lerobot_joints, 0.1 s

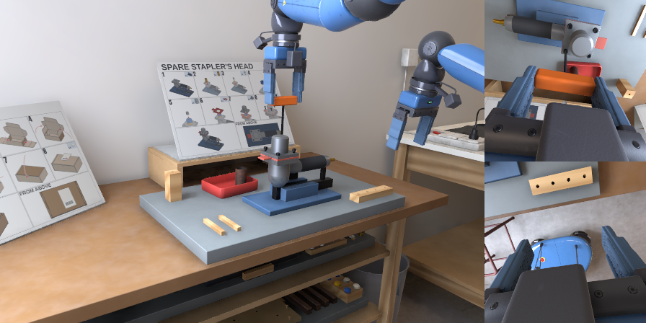R joints -8 4 109 -2 -102 9, 491 -165 202, 20 -1 -98, -3 -100 0, 94. L joints -14 55 43 0 -98 -168, 700 56 295, 0 0 -100, 4 100 0, 75. Torso joints 845. Base. Camera -100 740 419, 79 -56 -27, -57 -82 2
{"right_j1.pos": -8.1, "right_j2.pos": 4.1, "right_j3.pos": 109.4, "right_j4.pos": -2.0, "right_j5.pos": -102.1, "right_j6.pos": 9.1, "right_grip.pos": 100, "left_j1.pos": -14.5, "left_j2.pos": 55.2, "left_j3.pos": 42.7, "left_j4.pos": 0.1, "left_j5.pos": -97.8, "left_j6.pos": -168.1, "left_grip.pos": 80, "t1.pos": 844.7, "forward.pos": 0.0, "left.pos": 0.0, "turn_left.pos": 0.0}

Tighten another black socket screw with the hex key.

{"right_j1.pos": -8.1, "right_j2.pos": 4.0, "right_j3.pos": 109.5, "right_j4.pos": -2.1, "right_j5.pos": -102.1, "right_j6.pos": 9.1, "right_grip.pos": 100, "left_j1.pos": -14.6, "left_j2.pos": 55.0, "left_j3.pos": 43.9, "left_j4.pos": -0.4, "left_j5.pos": -98.7, "left_j6.pos": -146.5, "left_grip.pos": 69, "t1.pos": 845.0, "forward.pos": 0.2, "left.pos": 0.0, "turn_left.pos": 0.0}
